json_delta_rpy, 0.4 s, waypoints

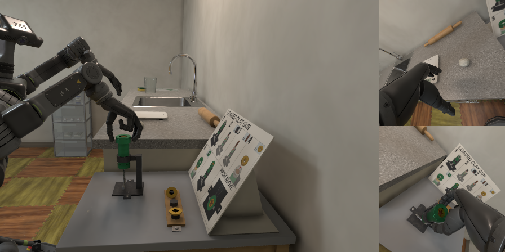R 398 -419 186, -1 -1 -100, 98 -20 -1, 55, tips 15 11 125, 24 81 125, 6 82 126, -10 40 62, -22 39 57. L 436 -12 283, 0 0 -100, -100 0 0, 96, tips 15 12 123, 21 -106 124, 4 -106 125, -13 -107 122, -28 -104 102. Camera 157 -1300 437, 47 85 -23, 88 -48 3

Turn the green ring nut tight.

{"right": {"position": {"x": 0.4, "y": 0.3, "z": 0.1}, "rotation": {"roll": 0.2, "pitch": -0.4, "yaw": 51.3}, "thumb": {"thumb_x": -0.2, "thumb_y": -1.0, "thumb_z": 0.0}, "index": {"index_x": 0.0, "index_y": 0.2, "index_z": 0.0}, "middle": {"middle_x": 0.0, "middle_y": 0.1, "middle_z": 0.0}, "ring": {"ring_x": 0.0, "ring_y": 0.0, "ring_z": 3.3}, "little": {"little_x": 0.9, "little_y": 0.0, "little_z": 2.7}}, "left": {"position": {"x": 0.6, "y": 0.2, "z": -0.2}}}
